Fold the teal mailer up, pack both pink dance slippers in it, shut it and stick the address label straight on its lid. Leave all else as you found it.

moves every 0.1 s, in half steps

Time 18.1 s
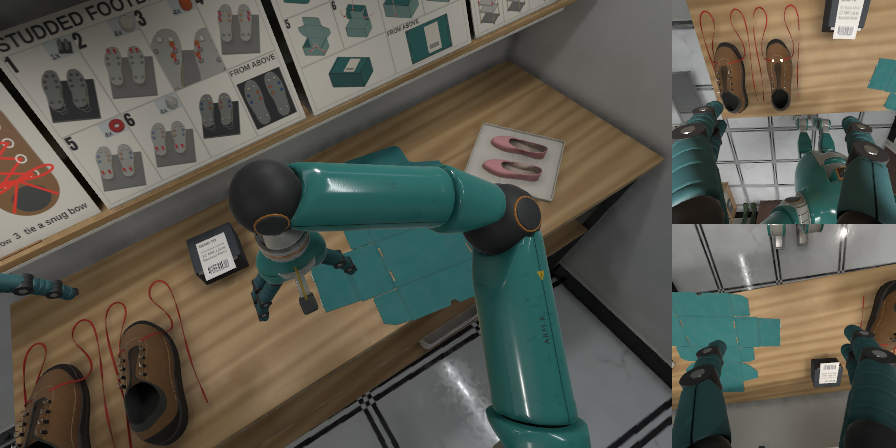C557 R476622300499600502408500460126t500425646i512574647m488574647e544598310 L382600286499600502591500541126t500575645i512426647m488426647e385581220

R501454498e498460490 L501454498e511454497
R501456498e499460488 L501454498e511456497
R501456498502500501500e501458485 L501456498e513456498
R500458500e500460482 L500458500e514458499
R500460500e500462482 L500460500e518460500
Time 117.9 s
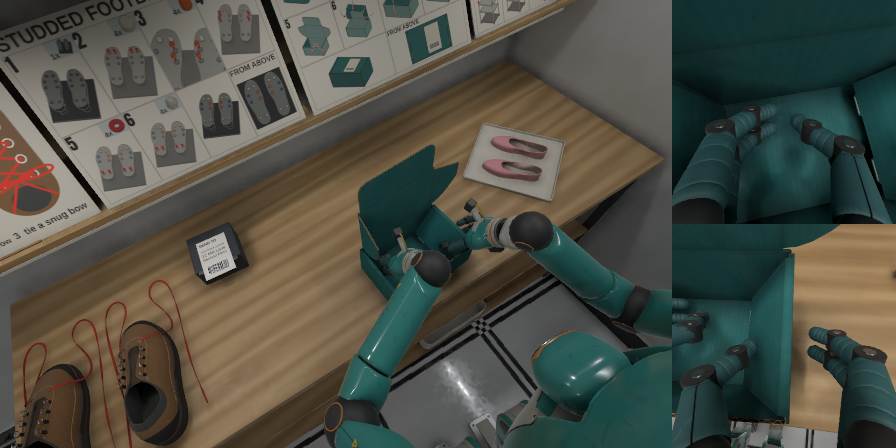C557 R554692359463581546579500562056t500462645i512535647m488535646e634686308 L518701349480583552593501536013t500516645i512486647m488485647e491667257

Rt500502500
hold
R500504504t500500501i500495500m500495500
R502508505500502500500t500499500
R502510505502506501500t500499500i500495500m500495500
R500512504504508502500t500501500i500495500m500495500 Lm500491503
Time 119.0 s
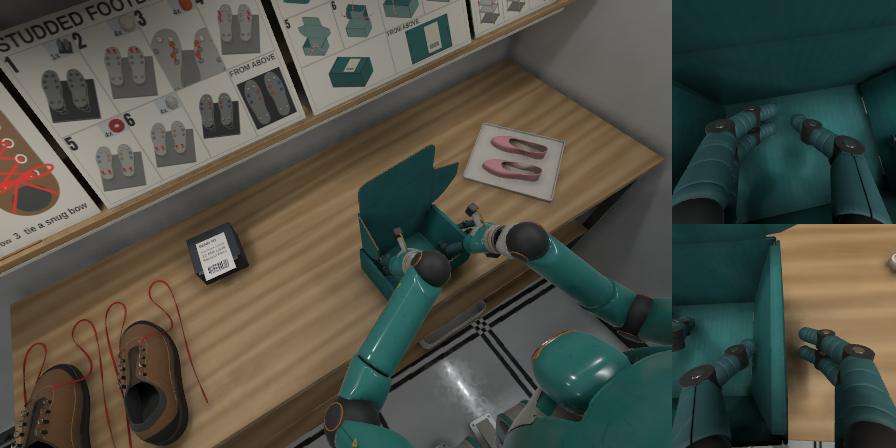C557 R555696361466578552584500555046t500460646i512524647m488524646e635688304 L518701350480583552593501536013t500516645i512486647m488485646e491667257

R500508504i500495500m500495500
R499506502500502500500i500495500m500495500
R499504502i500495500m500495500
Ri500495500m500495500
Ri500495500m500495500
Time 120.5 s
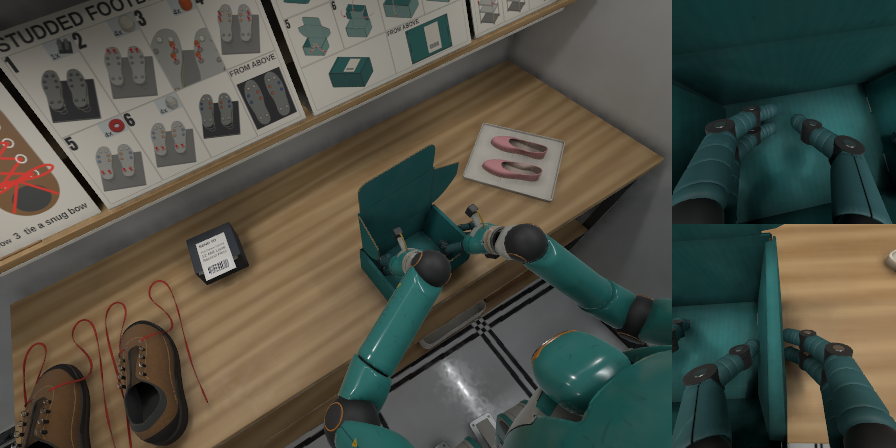C557 R555697361467578553585500553022t500466645i512506646m488506646e635688304 L518701349480583552593501536013t500516645i512486647m488485647e491667257

Rt500521494i500485492 Lm500491504
R497500501t500521494i500481491m500481491
hold
Ri500482492
hold
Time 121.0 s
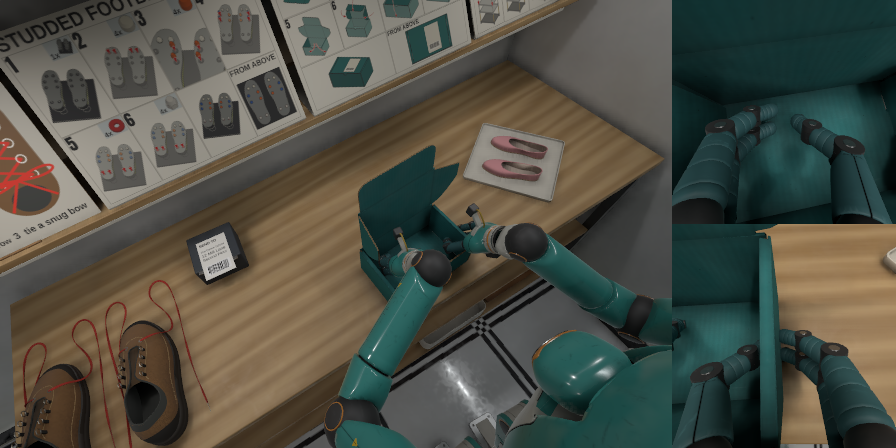C557 R556697362467578553585499553007t500477643i512501644m488501645e635688304 L518701349480583551593501536014t500516645i512486647m488484647e491667257

Rt500514496i500482492m500481491
Rm500481491
Ri500482491m500481491
hold
Rt500514495
Lm500493503
hold
Rt500511496i500486493m500485492
R490500497t500504499i500495498m500494498
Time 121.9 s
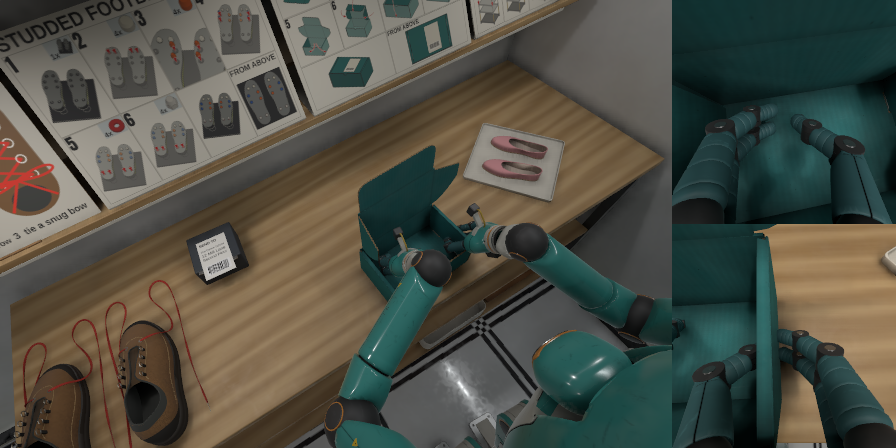C557 R556697362468578554585499553004t500478643i512499645m488499646e635688304 L518701349480583551593501536014t500516645i512486647m488484646e491667257

R493500496t500499500i500501500m500501500
R496496498t500498500i500502500m500502500 Lm500494504
R498490499500496500500t500497500i500502499m500503499
R500464500504488502500t500496500i500503499m500503499
R503436499506478506500t500487501i500517499m500517499
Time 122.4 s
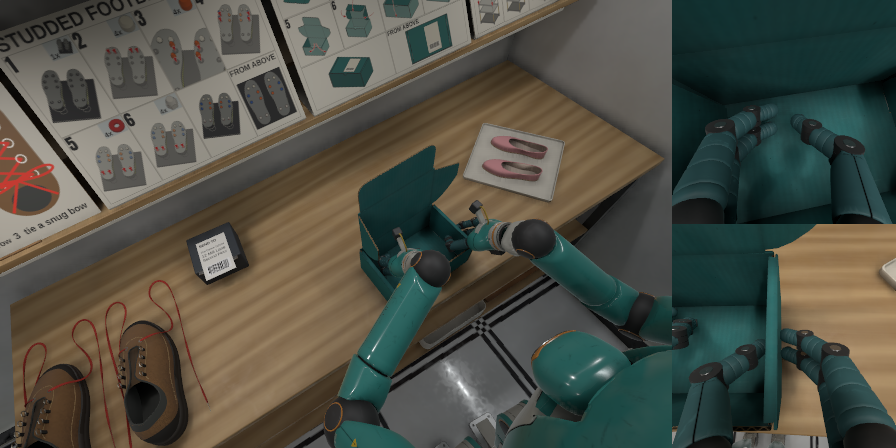C557 R556691361463576553581500558013t500474644i512504646m488504646e636688305 L518701349480583552593501536013t500516645i512486647m488485646e491667257

R501426498506472506500t500487501i500524499m500523499e516484538
R495428497506468506500t500491501i500524500m500520500e512480541
R479446493506464506500t500499501i500515501m500514501e505484532
R464466487503462506500t500503501i500506501e502486526
R461482488502466505500t500505501
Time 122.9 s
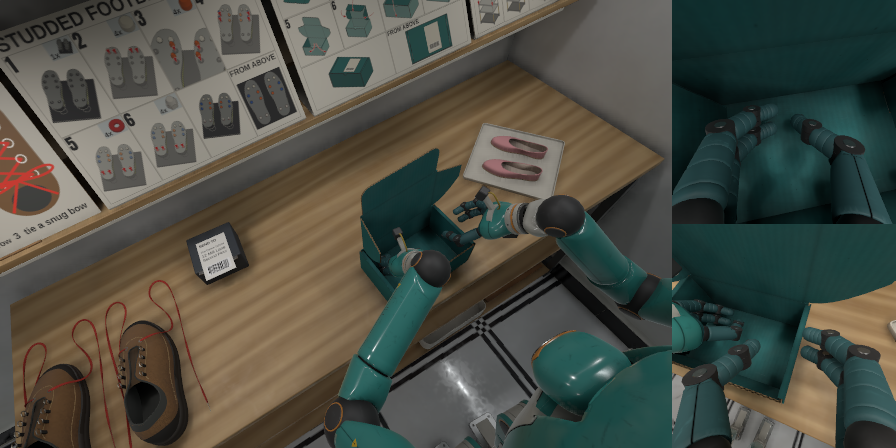C557 R551676358443571541558500581045t500465645i512528646m488527646e638684314 L518701349480583552593501536013t500516645i512486647m488485647e491667257

R466486491504472505500t500506500
R480494496503482504500t500505500
hold
Lm500492504
R499502502
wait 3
R498502504
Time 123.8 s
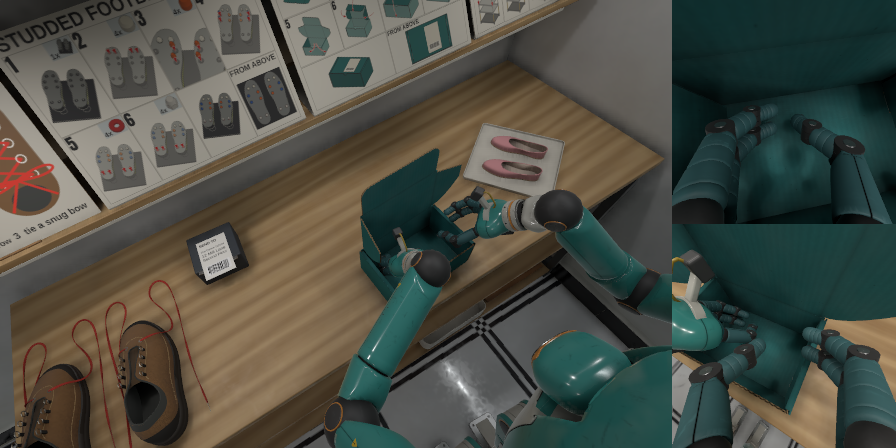C557 R547674356437569536549500587040t500471645i512528646m488527646e638682316 L518701349480583552593501536013t500516645i512486647m488485647e491667257

hold
R498502504
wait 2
R501514503
R503528504498500499500
R503534504
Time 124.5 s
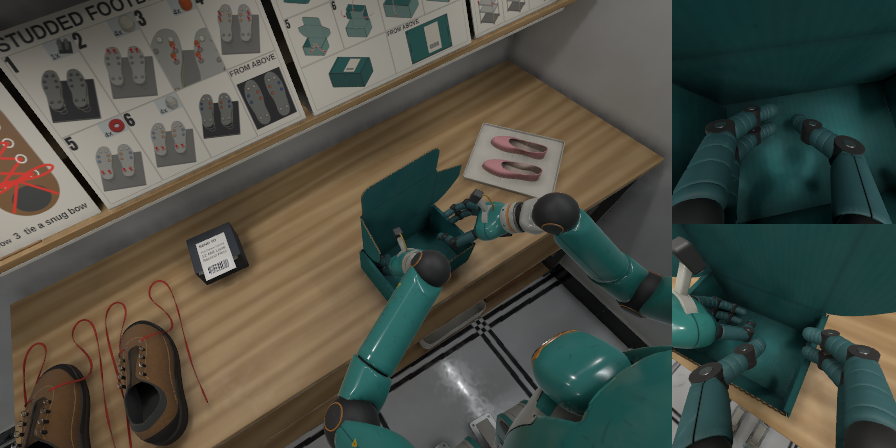C557 R547677357437570535549500587040t500471645i512528646m488527646e639683315 L518701349480583552593501536013t500516645i512486647m488485647e491667257

R501534503
R502536501
R502546501m500502501 Lm500492503
R502546501m500503502
R502548501
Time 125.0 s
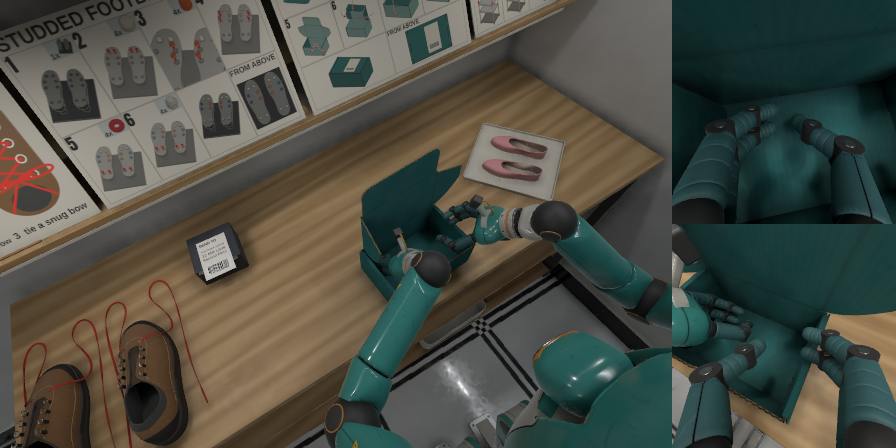C557 R547680357436567538549497587039t500471645i512528646m488526644e641684312 L518701349480583552593500535014t500516645i512486647m488485646e491667257

Rm500504504
hold
Rm500505505
R504546502 Lm500493504
R504544502t500504500i500497500m500501504 L499522497t500505500i500495500m500488504
R503536504t500505500i500496500m500499502 L500512496t500513500i500486500m500478503
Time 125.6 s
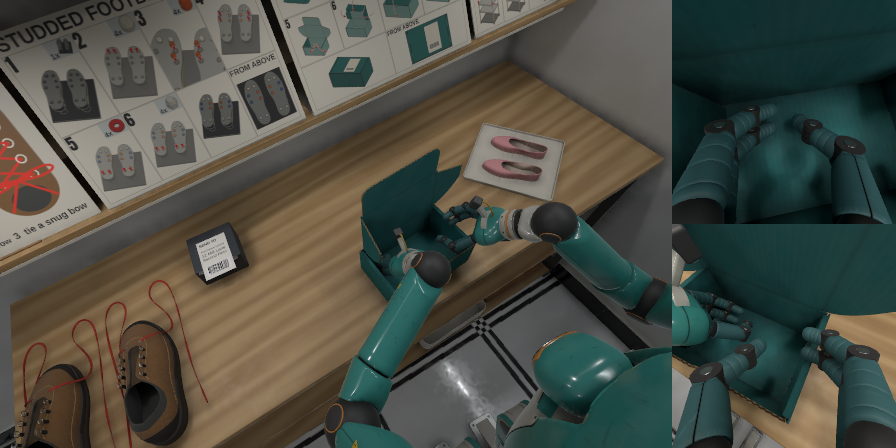C557 R547679357437567539549495587037t500473645i512527646m488526645e641685312 L518701349480583552594500535017t500518645i512484647m488484647e491667257

R503524504t500505500i500496500m500498502 L502496492t500513500i500486500m500474502
R502504501t500504500i500496500m500498502 L505468487m500473501
R503480499i500496500 L507440488m500478500e487478511
R513458498m500497501 L512420486m500501499
R524446497t500503499i500499500m500499500 L513420480500502500500m500510499
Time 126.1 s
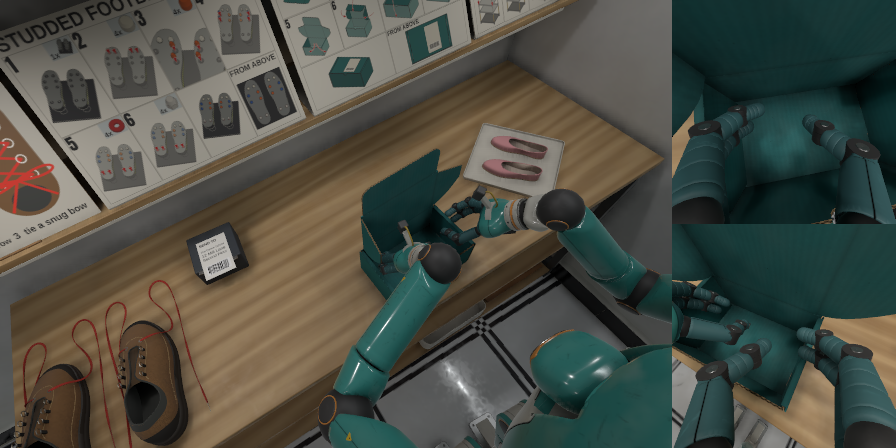C557 R549673357438569536549499587028t500477645i512522646m488523647e638683316 L521687346481583552594500535047t500530645i512471647m488460648e489665260

R543456491t500506498i500497499m500496499 L515432472504508502500m500513499
R559464491t500501500i500499500m500499500e536490510 L513440466510514503500
R570474501499498497500t500503499i500497499m500497499 L512456456519522503500
R573482512497496496500t500497501i500500501m500500501 L507468445528532503500e448506423
R573490530496494495500i500501501 L488478433530538503500m500501500e430502384
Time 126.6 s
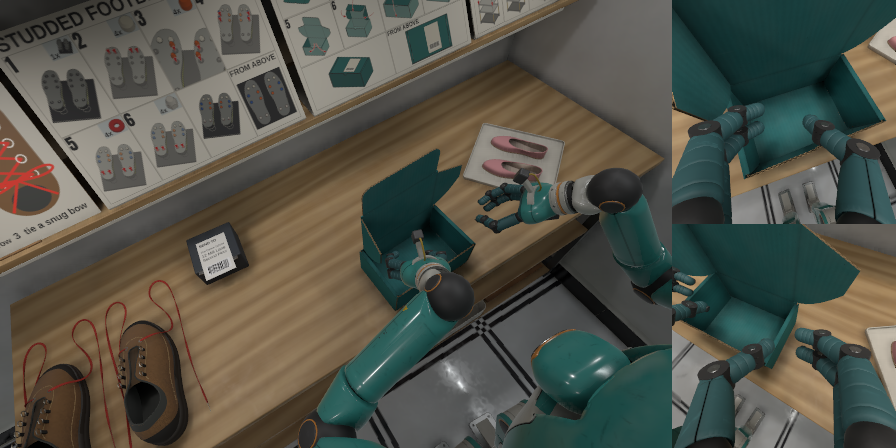C557 R565664357437570534548500588022t500481644i512520646m488521646e647680319 L524673336488574566598499518042t500530645i512471647m488470647e481663252

R570494547497494494500 L464484427530540503500e423490350
R570498555496492491500 L443488424527538501500e422464323
R571502558496492491500 L425490424521534500500
R572498561496492491500e565458523 L416488424517528498500
R572500561496492491500e566454524 L417488426514522496500
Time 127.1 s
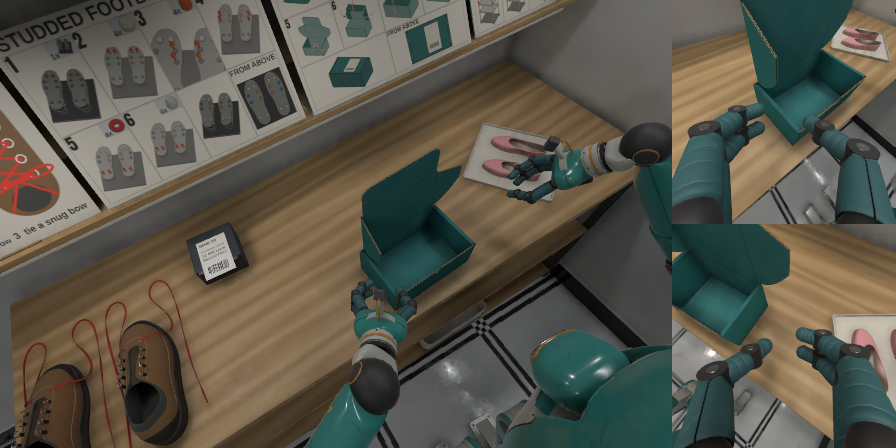C557 R587662374441576527541499591026t500478645i512521647m488521647e662672325 L506667313514556582599500483042t500530645i512471647m488471647e462648205

R570498560495492493500 L421482431513516498500
R565502557495494493500 L426482435511512497500
R547500543498496495500 L445486455508508498500
R528502524 L469492477
R518504514499498497500 L481496485503502499500
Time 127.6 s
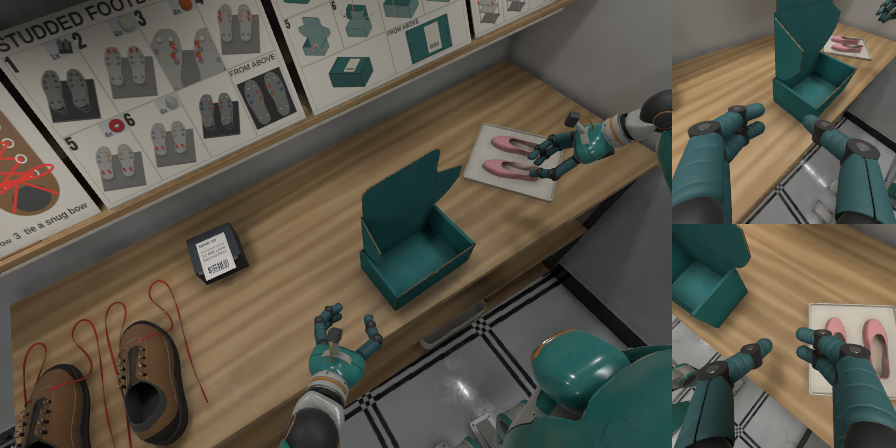C557 R600662385442579522536500593026t500478645i512521647m488521647e671664329 L491662300522549584597500475042t500530645i512471647m488471647e461613182

R516502513499498497500 L481498485
R515500515499498497500 L480498482503502499500
R515502515499498497500 L480498482
R516502513 L480498482
R516502513499498497500 L483496484503502499500
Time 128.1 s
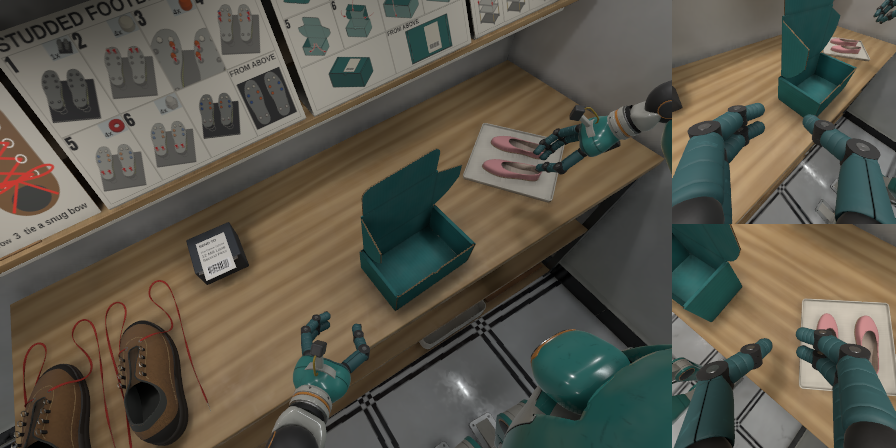C557 R604661389443580521534500594026t500478645i512521647m488521647e672662330 L486661296523548585596500474042t500530645i512471647m488471647e463596182

R512500511 L489498487
R510500510 L490500490501502498500
R511502508498500499500 L490498490
R511502508 L488498489
R509500509 L488498489501500498500
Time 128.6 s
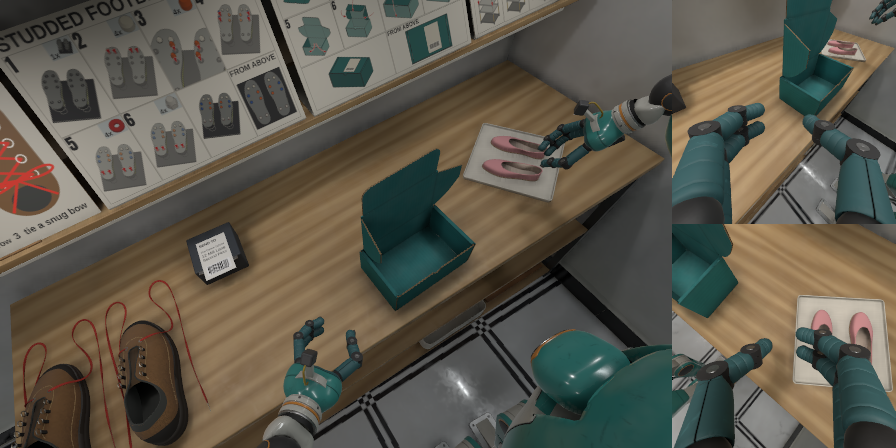C557 R607661392444581519534501594026t500478645i512521647m488521647e673660331 L483660293525546585596500472042t500530645i512471647m488471647e465592181

R504502505501498498500
R502502501 L496500498
hold
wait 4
R501500498
hold
